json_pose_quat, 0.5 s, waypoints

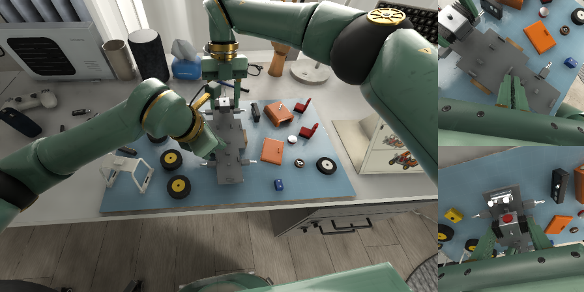R 596 -89 89, -35 3 -94, -9 -100 0, 55. L 477 -57 71, 18 -51 -84, -94 -34 0, 4. Base. Head -9 56. Camera 212 -11 459, 55 -9 -83, -16 -99 0
{"right": {"position": [0.596, -0.089, 0.089], "rotation": [0.006, -0.983, 0.045, 0.179], "gripper": 0.055}, "left": {"position": [0.477, -0.057, 0.071], "rotation": [0.165, 0.784, -0.552, 0.231], "gripper": 0.004}, "base": [0.000, 0.000, 0.000], "head": [-0.163, 0.977]}

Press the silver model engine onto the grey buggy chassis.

{"right": {"position": [0.605, -0.086, 0.080], "rotation": [0.007, -0.983, 0.049, 0.174], "gripper": 0.045}, "left": {"position": [0.476, -0.057, 0.071], "rotation": [0.165, 0.783, -0.553, 0.232], "gripper": 0.007}}
